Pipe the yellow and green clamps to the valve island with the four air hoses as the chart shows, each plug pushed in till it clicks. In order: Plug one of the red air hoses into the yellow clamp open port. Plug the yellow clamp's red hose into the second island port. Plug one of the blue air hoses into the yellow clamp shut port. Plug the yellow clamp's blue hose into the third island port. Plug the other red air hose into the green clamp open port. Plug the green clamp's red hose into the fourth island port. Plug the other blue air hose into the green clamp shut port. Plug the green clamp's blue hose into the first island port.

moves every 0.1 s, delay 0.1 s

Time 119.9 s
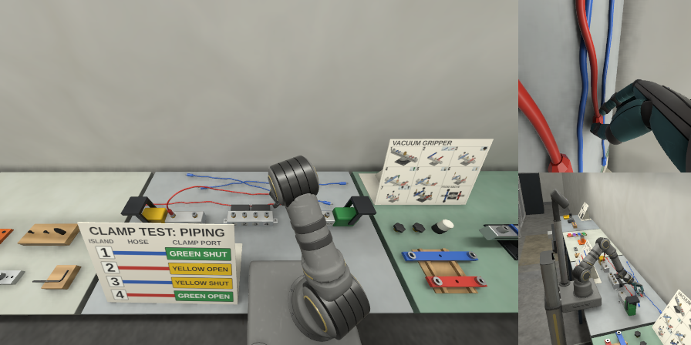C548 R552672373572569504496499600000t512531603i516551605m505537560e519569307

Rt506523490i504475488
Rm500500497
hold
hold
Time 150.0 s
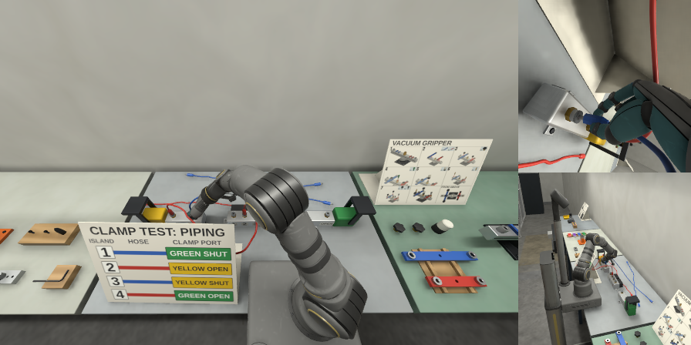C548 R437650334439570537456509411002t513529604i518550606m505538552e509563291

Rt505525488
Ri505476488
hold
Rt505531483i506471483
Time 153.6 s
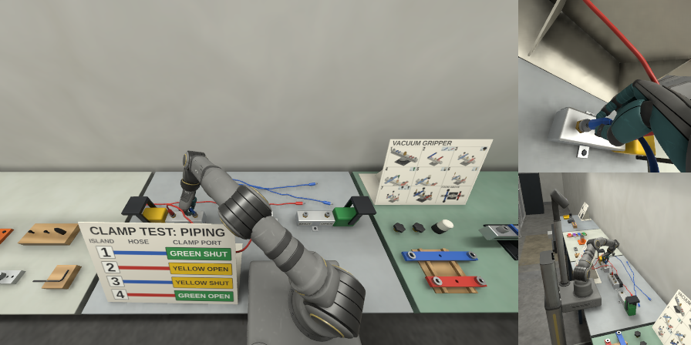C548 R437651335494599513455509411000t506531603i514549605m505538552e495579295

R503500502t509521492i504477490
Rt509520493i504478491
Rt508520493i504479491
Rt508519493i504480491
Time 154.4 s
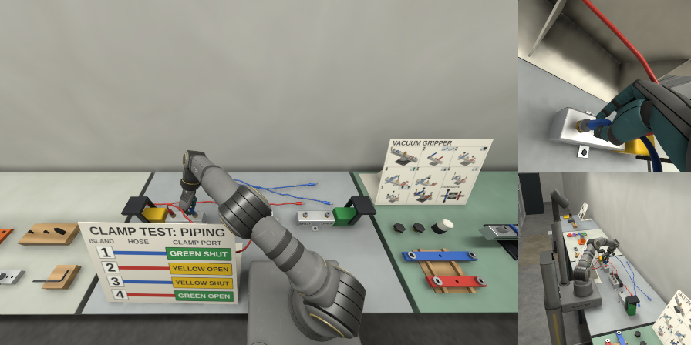C548 R437650335495599512455509411002t506529604i513549606m505538552e495579295

R504501501i504479491
R505502500
R504503501
R504504501
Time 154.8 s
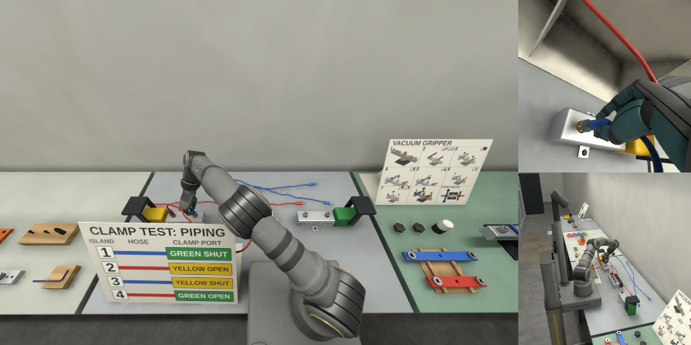C548 R438650335495599513455509411001t506529604i514549606m505538552e495579295

R503505501
hold
R503505501
hold
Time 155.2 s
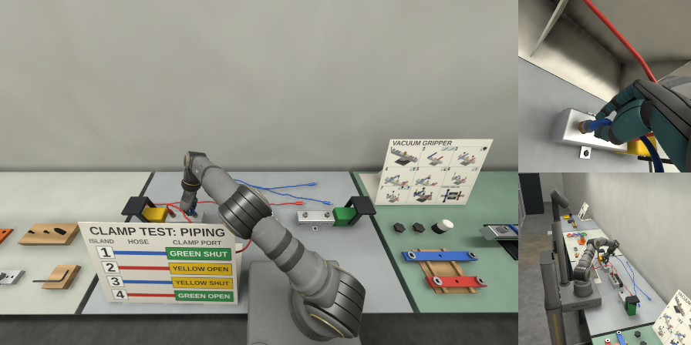C548 R438651335495599513455509411001t505529604i514548606m505538552e495579295

hold
hold
hold
hold
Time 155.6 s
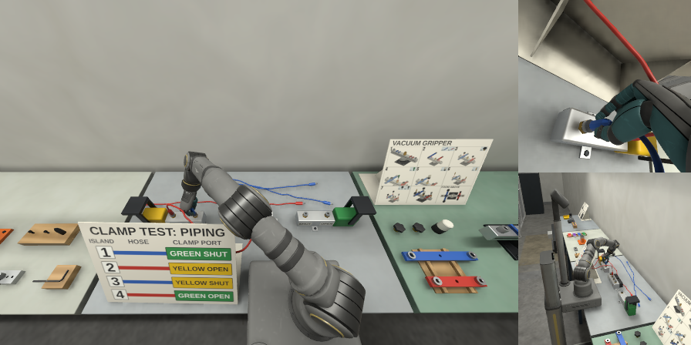C548 R438652335495599513455509411001t505529604i514548606m505538552e495579295

hold
hold
hold
hold
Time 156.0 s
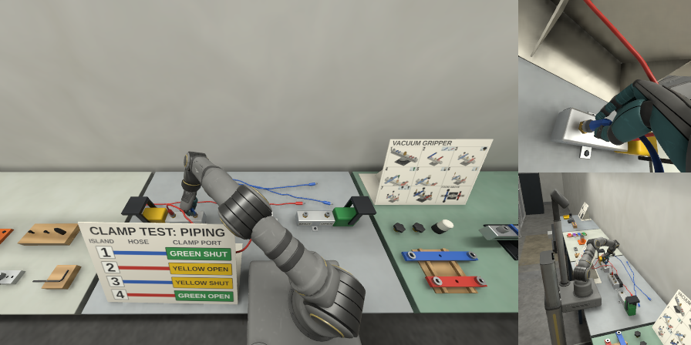C548 R438652335495599513455509411001t505529604i514548606m505538552e495579295

hold
hold
hold
hold
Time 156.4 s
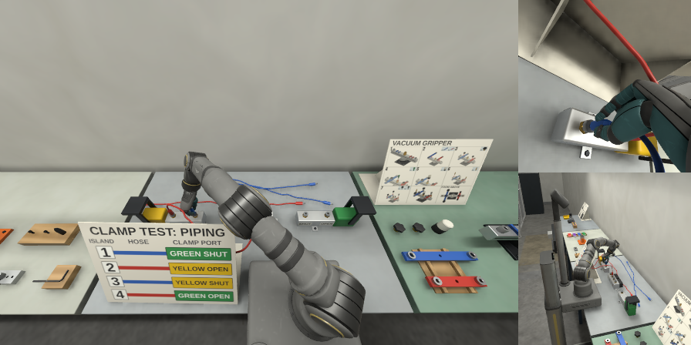C548 R438652335495599513455509411000t506530604i514547605m505538552e495579295

hold
hold
hold
hold
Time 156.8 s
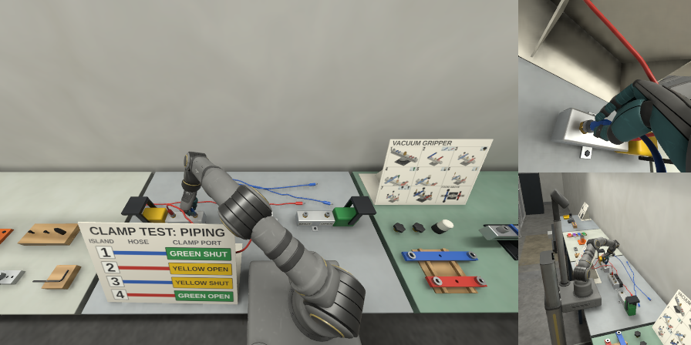C548 R438652335495599513455509411000t507530604i514546605m505538552e495579295

Rt508519493i503483492m500500501
R501500502t507511496i501491496m500498503
R500499502499504500500t506499499i500503499m500500505
R500498503498508500500t505492500i499510500m500499507
R500497502496512501500t503491500i499511500m500500507
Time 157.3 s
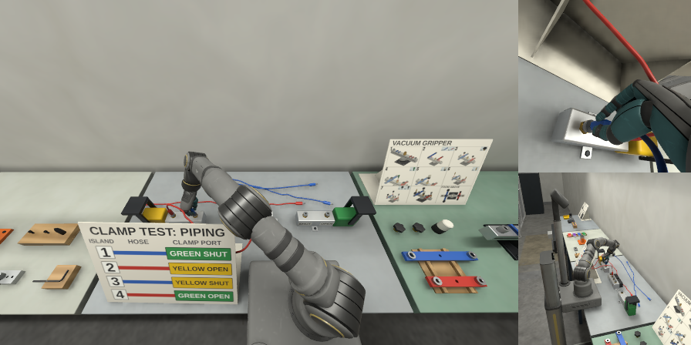C548 R438652335495599512455509411001t510529604i514548605m506537554e495579295

R500496502496515501500t501492501i499510501
R499496502495517500500t501497501i500504501m499500504
R499496502495519500500t500499500i500500501m499501505
R499496502495518500500i500498500m499501506
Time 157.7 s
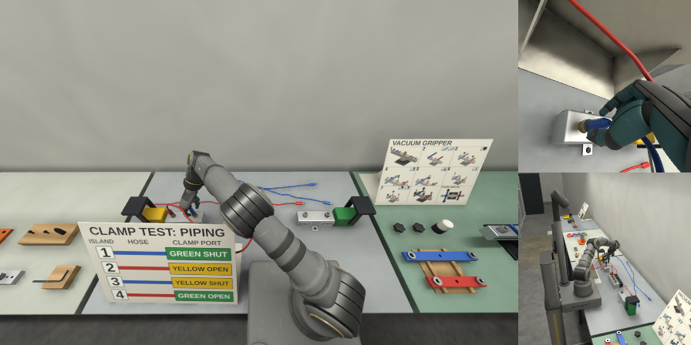C548 R438651335496600509441505419015t513521604i513559606m505536560e496577295

R499496502496516500500
R499496502496513500500m500501504
R499497502497510500500
R500498502498506500500
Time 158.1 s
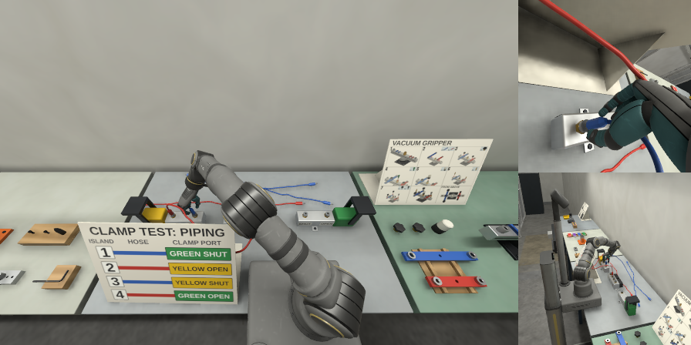C548 R437649335498600504427501432014t513521604i513558606m505537565e497575294

Rm500500501
Rm500501500
Rm500501499
hold
